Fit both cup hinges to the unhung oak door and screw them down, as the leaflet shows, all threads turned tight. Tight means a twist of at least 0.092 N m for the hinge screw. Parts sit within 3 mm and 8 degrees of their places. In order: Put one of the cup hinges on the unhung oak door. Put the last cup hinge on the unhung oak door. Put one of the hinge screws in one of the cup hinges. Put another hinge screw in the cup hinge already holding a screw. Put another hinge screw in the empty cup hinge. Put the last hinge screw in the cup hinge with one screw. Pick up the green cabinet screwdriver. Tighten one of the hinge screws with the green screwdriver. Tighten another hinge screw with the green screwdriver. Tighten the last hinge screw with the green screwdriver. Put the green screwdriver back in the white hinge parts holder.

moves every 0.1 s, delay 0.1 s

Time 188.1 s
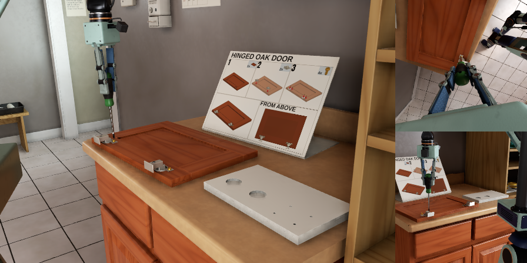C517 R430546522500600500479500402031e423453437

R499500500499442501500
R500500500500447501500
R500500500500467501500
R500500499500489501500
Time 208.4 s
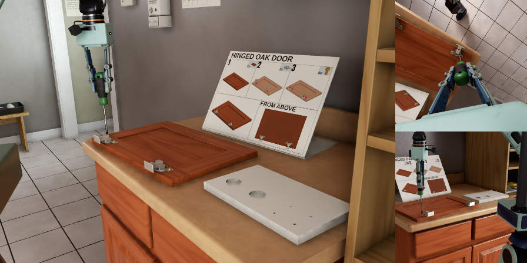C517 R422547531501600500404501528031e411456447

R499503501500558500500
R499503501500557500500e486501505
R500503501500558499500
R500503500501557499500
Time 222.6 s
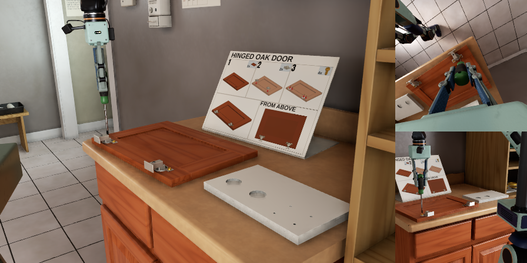C517 R422546531500600500455500589031e405455448

R500500500500443501500
R500500500499442501500
R500500500499442501500
R500500500499443501500
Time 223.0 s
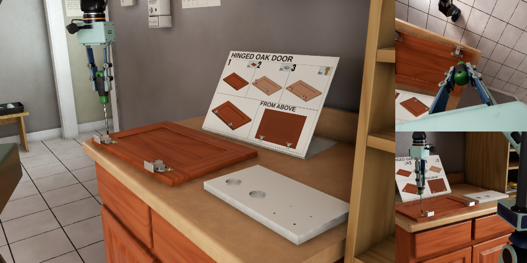C517 R422546531500600500403500523031e410455447

R500499499499444501500
R500499499500444501500e508500497
R500500499500444502500
R500500499499442501500
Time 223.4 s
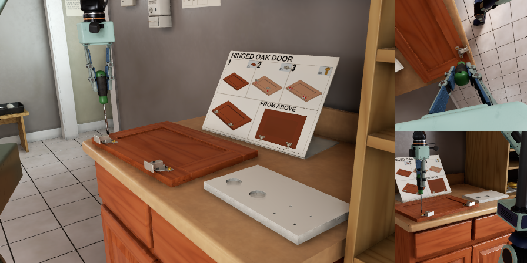C517 R422546531500600500418500443031e414456446

R501500500499442501500
R500500500499442501500
R500500500499442501500
R500500500500443501500
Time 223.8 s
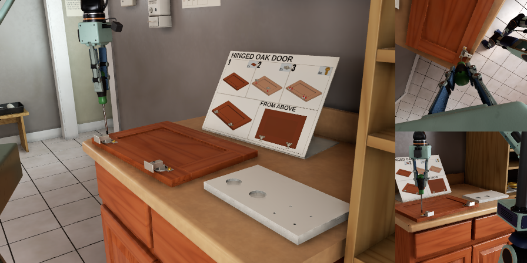C517 R422546531500600499490499400031e419457445

R500500500500443501500
R500500499499447501500
R500500499499467501500
hold
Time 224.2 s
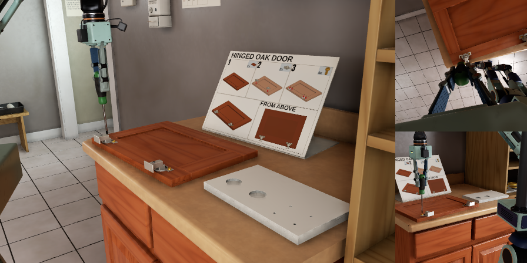C517 R422546530500600500564499423031e424459444

R500500500
R500500500500500500500
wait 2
R500505501
R500509501500504500500
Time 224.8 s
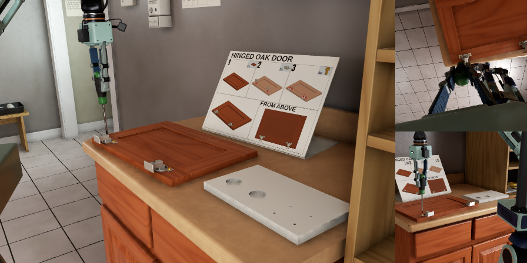C517 R422546530500600500567500426031e425459444

R499508500500524500500
R499503499501545499500
R498503500501554499500
R498503500500557499500
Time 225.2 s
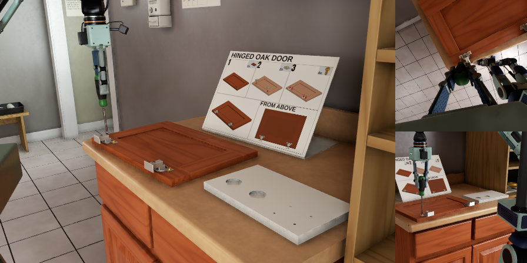C517 R422548530500600500538500408031e423458445

R498503501500558499500
R497503500501557499500
R498503501501557499500
R498503501501558499500
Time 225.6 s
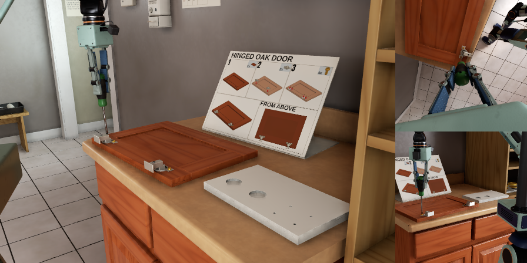C517 R422548531501600500456500410031e418457446

R498503501501558500500
R498503501501558499500
R499503501501558500500
R499503502501558500500
